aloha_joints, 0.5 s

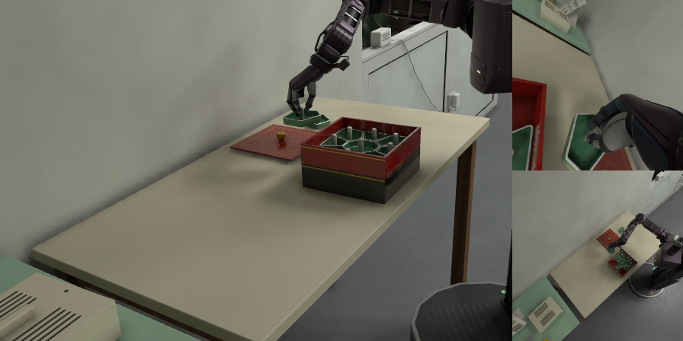R joints 103 30 -111 103 57 -56 74, 560 -33 167, 5 1 -100, 97 24 5, 5, tips 11 30 104, 20 46 105, 5 49 105, -8 35 50, -18 34 45. Torso joints 649. Base. Camera 595 1521 673, 6 -92 -40, -100 -3 -8
[1.795, 0.529, -1.946, 1.805, 0.999, -0.970, 1.300, 0.06, 0.011, 0.030, 0.104, 0.020, 0.046, 0.105, 0.005, 0.049, 0.105, -0.008, 0.035, 0.050, -0.018, 0.034, 0.045, 0.649, 0.000, 0.000, 0.000]

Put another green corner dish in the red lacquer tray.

[1.795, 0.274, -1.873, 1.838, 0.992, -1.106, 1.459, 0.00, 0.012, 0.036, 0.102, 0.020, 0.045, 0.105, 0.005, 0.045, 0.103, -0.008, 0.035, 0.050, -0.018, 0.034, 0.045, 0.648, 0.000, 0.000, 0.000]
